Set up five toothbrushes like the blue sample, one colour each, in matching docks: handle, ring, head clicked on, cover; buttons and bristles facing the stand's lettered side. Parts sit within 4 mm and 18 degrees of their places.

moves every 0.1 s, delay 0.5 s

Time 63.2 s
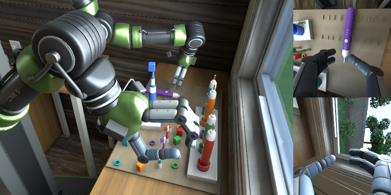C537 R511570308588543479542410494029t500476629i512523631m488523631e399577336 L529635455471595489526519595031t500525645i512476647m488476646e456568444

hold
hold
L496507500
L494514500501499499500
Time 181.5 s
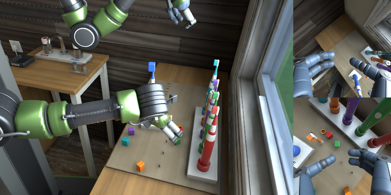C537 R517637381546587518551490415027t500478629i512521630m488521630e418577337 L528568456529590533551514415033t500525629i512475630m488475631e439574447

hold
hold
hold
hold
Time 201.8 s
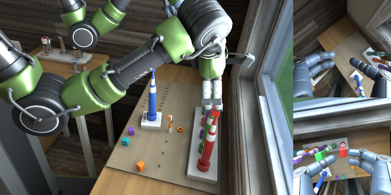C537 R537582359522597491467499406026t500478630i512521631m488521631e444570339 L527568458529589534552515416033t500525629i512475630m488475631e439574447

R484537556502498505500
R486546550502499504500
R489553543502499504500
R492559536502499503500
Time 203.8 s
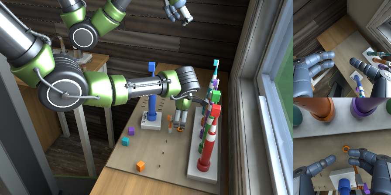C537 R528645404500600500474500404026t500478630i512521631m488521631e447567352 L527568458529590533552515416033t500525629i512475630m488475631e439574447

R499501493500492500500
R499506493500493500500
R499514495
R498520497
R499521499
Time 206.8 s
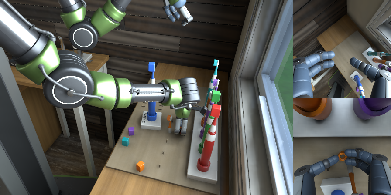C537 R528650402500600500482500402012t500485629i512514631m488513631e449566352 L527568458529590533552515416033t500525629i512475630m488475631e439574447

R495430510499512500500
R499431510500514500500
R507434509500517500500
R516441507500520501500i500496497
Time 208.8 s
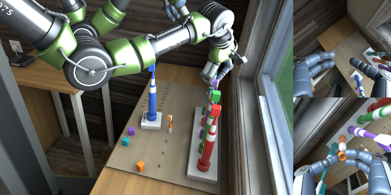C537 R553601404500600500418500443012t500484629i512514631m488513630e461557359 L527568458529590533552515416033t500525629i512475630m488475631e439574447

R498500498495500505500
R499505498
R498510498
R499513499
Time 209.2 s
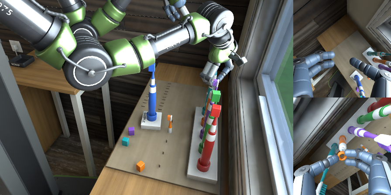C537 R553601404499600499418499443012t500484629i512513630m488513630e461556359 L527568458529590533552515416033t500525629i512475630m488475631e439574447

R498514499
R499513499
R499511499
R499509499
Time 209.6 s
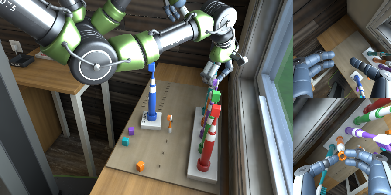C537 R553602404494600494418492443012t500484629i512513630m488513630e463554361 L527568458529590533552515416033t500525629i512475630m488475631e439574447

R499507499500500500500
hold
hold
Rt500503498m500499500
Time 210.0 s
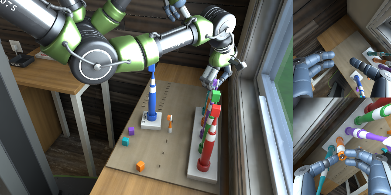C537 R553607404493600494418491443012t500484629i512513630m488513630e463555360 L527568458529590533552515416033t500525629i512475630m488475631e439574447

hold
hold
Rt500501500i500498499m500499500
Rt500500501i500499500m500500499
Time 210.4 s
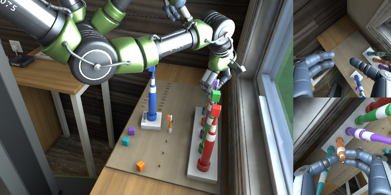C537 R553609404493600494418491443012t500484629i512513630m488512630e463554360 L527568458529590533552515416033t500525629i512475630m488475631e439574447

Rt500498501i500501500m500501500
Rt500497500i500503500m500503500
Rt500495500i500504500m500504500
Rt500495500i500506500m500506500
Rt500497500
hold
Rm500502500
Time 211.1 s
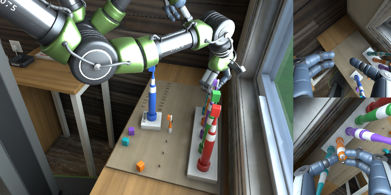C537 R553609404493600494418491443013t500483630i512514631m488513630e463554360 L527568458529590533552515416033t500525629i512475630m488475631e439574447

hold
R499494499
R499484499
R499475499500499500500
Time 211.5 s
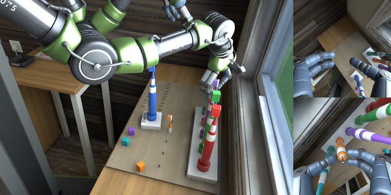C537 R553609404493600494418491443024t500478630i512520631m488519630e463555360 L527568458529590533552515416033t500525629i512475630m488475631e439574447

R498471500500498500500
R495470501500495500500
R492469503500491500500
R487468505500485501500
R483467507499481501500
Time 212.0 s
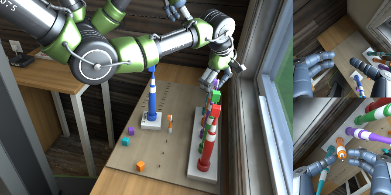C537 R553605404493600494418491443025t500478630i512520631m488520630e463554360 L527568458529590533552515416033t500525629i512475630m488475631e439574447

R479469507499478501500
R476474506499476500500
R475482503499476501500
R474490501499476501500
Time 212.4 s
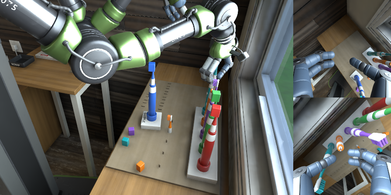C537 R551596405494600493423491436025t500478630i512520631m488520630e463554361 L527568458529590533552515416033t500525629i512475630m488475631e439574447

R474499498499476501500
R473508495499476501500
R473517493499476501500
R472526491499476501500
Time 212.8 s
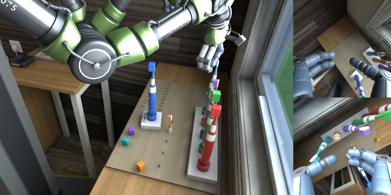C537 R544587407496599491442490419025t500478630i512520631m488520630e462555361 L527568458529590533552515416033t500525629i512475630m488475631e439574447

R472534489500476501500
R472540488500476501500
R473546488500476501500
R474549489499476501500
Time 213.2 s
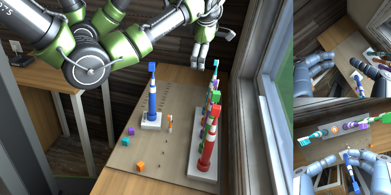C537 R536589406498599488466488407025t500478630i512520631m488520630e458559360 L527568458529590533552515416033t500525629i512475630m488475631e439574447

R476552490499476501500
R478552492499476500500
R481552495499476500500
R485551497500477500500
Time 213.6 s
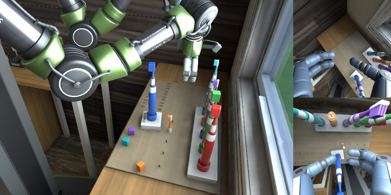C537 R528601403500599488492488401025t500478630i512520631m488520630e451564355 L527568458529590533552515416033t500525629i512475630m488475631e439574447

R489547499500479501500
R493540499500483501500
R495528500500488500500
R497515500
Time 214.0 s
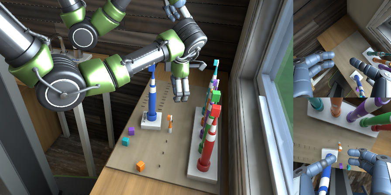C537 R521618400503599487519486403025t500478630i512520631m488520630e445568353 L527568458529590533552515416033t500525629i512475630m488475631e439574447

hold
hold
hold
R499509498500501500500
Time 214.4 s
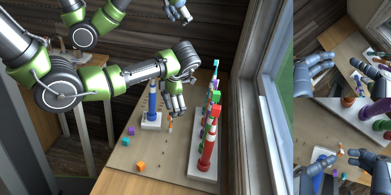C537 R518631400505599487538486409025t500478630i512520631m488520630e445568353 L527568458529590533552515416033t500525629i512475630m488475631e439574447

R498520497499502500500
R498531497
R498537498
R499537499
R499533499
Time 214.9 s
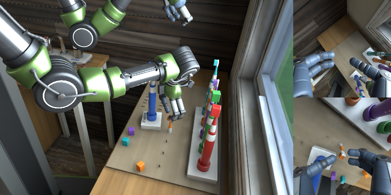C537 R518633400506599487540486410025t500478630i512520631m488520630e444568353 L527568458529589533552515416033t500525629i512475630m488475631e439574447

R499525499
R499518499
hold
hold
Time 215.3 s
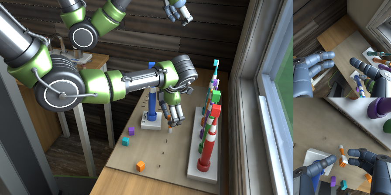C537 R518644400505599486539485409025t500478630i512520631m488520630e446567354 L527568458529590533552515416033t500525629i512475630m488475631e439574447

R499501500
hold
hold
R499500499
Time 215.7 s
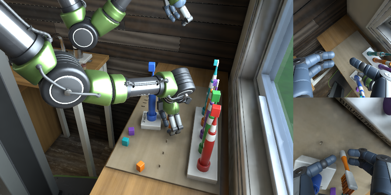C537 R518651400505599486539485409025t500478630i512520631m488520630e448566355 L527568458529590533552515416033t500525629i512475630m488475631e439574447

Rt500504500i500495500m500496500
hold
Ri500495500m500496500
Rt500504501i500495500m500496501
Rt500504501i500495500m500496501
Rt500504500i500495500m500495500
Rt500505500i500495500m500495500
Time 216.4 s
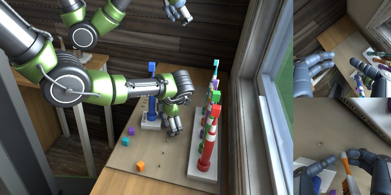C537 R518652400505599486539485409021t500480629i512519631m488519630e448566355 L527568458529590533552515416033t500525629i512475630m488475631e439574447

Rt500505500i500499500m500495500
Rt500505500i500501500m500495500
Rt500499500m500495500
Rt500502499i500497499m500499499
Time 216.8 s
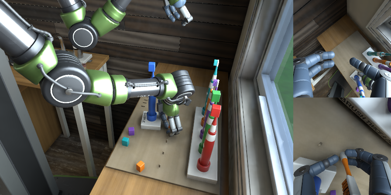C537 R518652400505599486539485409011t500485630i512513631m488514631e448566355 L527568458529590533552515416033t500525629i512475630m488475631e439574447

Rt500505496i500494497m500497497
Rt500509494i500492496m500496496
Rt500508495i500493497
R498495499m500496498
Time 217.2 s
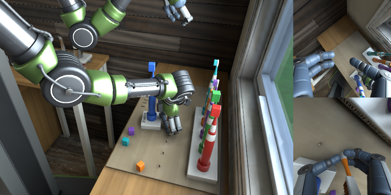C537 R518652400505599486539485409004t500489630i512512631m488509631e448566355 L527568458529590533552515416033t500525629i512475630m488475631e439574447

R498487499i500492496
R499478499t500507496i500491495
R499469499i500490494
R501460500t500507496
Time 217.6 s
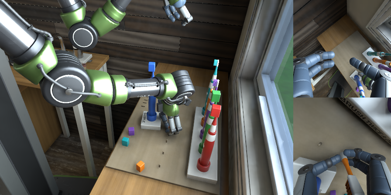C537 R518652400505599486539485409002t500491628i512511631m488507629e448566355 L527568458529590533552515416033t500525629i512475630m488475631e439574447

R505449501t500508496i500489494m500497499
R508440503499500500500
R511433504498499499500
R514431505t500508495i500488493
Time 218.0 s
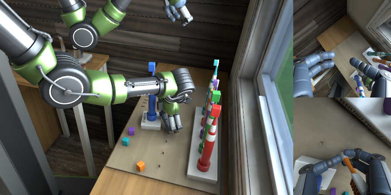C537 R518648400505599486539485409000t500492628i512511631m488506629e446567354 L527568458529590533552515416033t500525629i512475630m488475631e439574447

R517431505497499499500
R522433506
R528436506497499499500
R536442506
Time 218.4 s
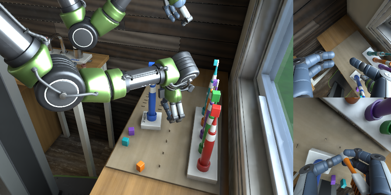C537 R520629401506599486539485409000t500492628i512512631m488505629e446567354 L527568458529590533552515416033t500525629i512475630m488475631e439574447

R545450505497499499500
R552465504497499499500
R555482502
R549499500498499499500i500487492m500498500
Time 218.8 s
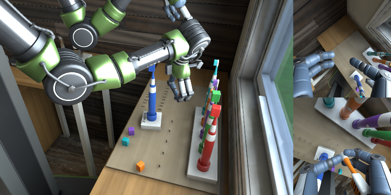C537 R526610402507598484540482410000t500492628i512512631m488505629e453562357 L527568458529590533552515416033t500525629i512475630m488475631e439574447

R536512498
R521516498
hold
hold
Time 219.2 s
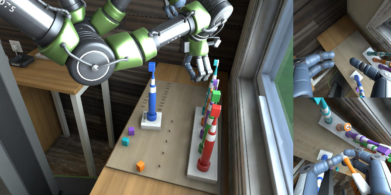C537 R540595404508598481541479411000t500492628i512512631m488505629e468550363 L527568458529589533552515416033t500525629i512475630m488475631e439574447

hold
hold
hold
R499500499500504499500
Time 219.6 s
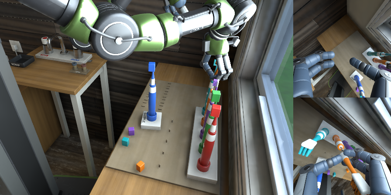C537 R552599404508597479541478412000t500492628i512511631m488505629e476541365 L527568458529590533552515416033t500525629i512475630m488475631e439574447

R499500499499508498500t500507496i500487491
R498501499499511497500
R498500499499512496500
R498500499499512496500
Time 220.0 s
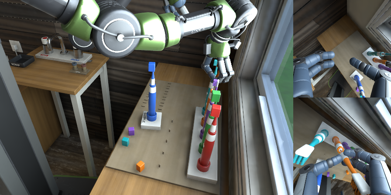C537 R553599404509597479541478412000t500492628i512511631m488505629e476541365 L527568458529590533552515416033t500525629i512475630m488475631e439574447

R498500499499512497500
R498501499499512497500
R499501499499511497500
R499503499499508497500i500486490m500499500
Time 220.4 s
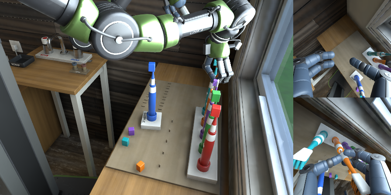C537 R553600404509597478532476408000t500492628i512511631m488505629e474543365 L527568458529590533552515416033t500525629i512475630m488475631e439574447

R499506499
R498509499
R498510498500501500500
R498510499
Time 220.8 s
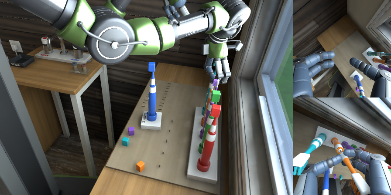C537 R553600404509596475518474405000t500492628i512511631m488505629e472545364 L527568458529590533552515416033t500525629i512475630m488475631e439574447

R499510498
R499512498
R499514498
R499514498
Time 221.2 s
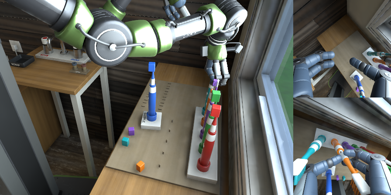C537 R553603404510596474514473405000t500492628i512511631m488505629e471546365 L527568458529590533552515416033t500525629i512475630m488475631e439574447

R498515498
R497518498t500506498i500486491m500500502
R497519498
R497518497t500507496i500489495m500496498
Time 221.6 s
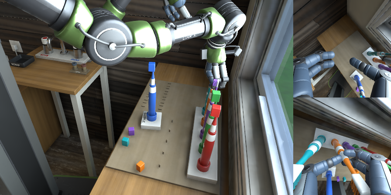C537 R553605404510596474514473405000t500492628i512512630m488505629e472545365 L527568458529590533552515416033t500525629i512475630m488475631e439574447

R498512497
R498507496
R498501496
R498496497
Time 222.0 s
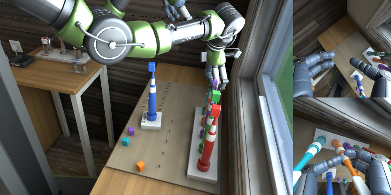C537 R553608404510596474513473405000t500494626i512513630m488505629e472545365 L527568458530589533552515416033t500525629i512475630m488475631e439574447

R498492497
R497491498
R497492498t500505498i500490495m500498499
Rt500504499i500492496m500499500
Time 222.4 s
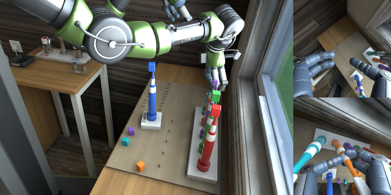C537 R553608404510596475514473405000t500494625i512513631m488504628e472545365 L527568458530589533552515416033t500525629i512475630m488475631e439574447

Rt500504498
hold
Rt500505497m500499499
hold
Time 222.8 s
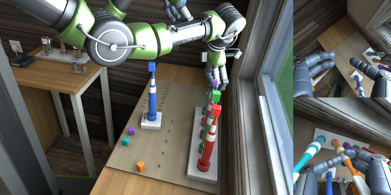C537 R553606404509596474514473405000t500494626i512512631m488504628e471546364 L528568458529590533552515416033t500525629i512475630m488475631e439574447

hold
R499498498
hold
hold
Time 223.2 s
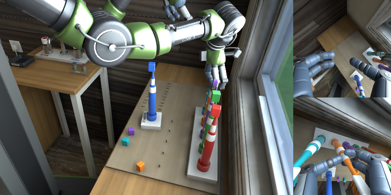C537 R552606404509596474514473405000t500493627i512513632m488504629e471546364 L527568458529590533552515416033t500525629i512475630m488475631e439574447

hold
R499502499
R499505499
hold
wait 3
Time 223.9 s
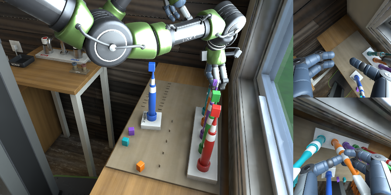C537 R553606404509596474514473405000t500493627i512513632m488504629e471546364 L527568458529590533552515416033t500525629i512475630m488475631e439574447

Rt500504498i500493497
Rt500501499i500498499m500499500
Rt500499500i500501500m500501500
Rt500498500i500502500m500502500
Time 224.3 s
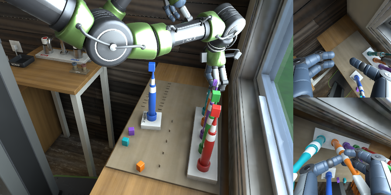C537 R553607404509596474514473405000t500493627i512513632m488504629e471545364 L527568458529590533552515416033t500525629i512475630m488475631e439574447

Rt500497500i500503500m500504500
Rt500496500i500504500m500505500
Rt500487502i500511499m500517501
Rt500487502i500511498m500519501
Rt500491502i500510498m500519501
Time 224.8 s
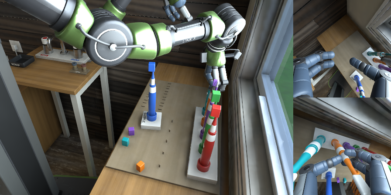C537 R553607404509596474514473405000t500492627i512514632m488505629e471545364 L527568458529590533552515416033t500525629i512475630m488475631e439574447

Ri500501499m500507501
R498498499i500496500m500499501
R498489499
R498478499m500496500
